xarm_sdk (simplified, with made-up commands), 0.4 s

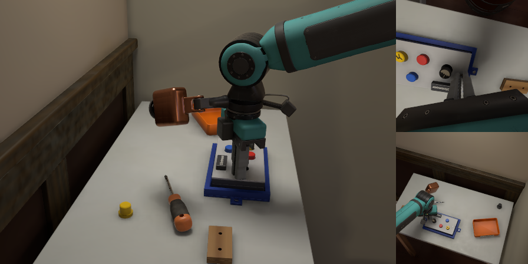R 697 36 52, 0 0 -100, -64 77 0, 7. Camera 498 747 470, 34 -84 -42, -92 -39 3
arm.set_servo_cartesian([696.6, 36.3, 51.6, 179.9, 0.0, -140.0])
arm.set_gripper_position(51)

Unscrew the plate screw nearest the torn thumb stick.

arm.set_servo_cartesian([696.1, 36.1, 51.3, 179.8, 0.0, -82.9])
arm.set_gripper_position(0)
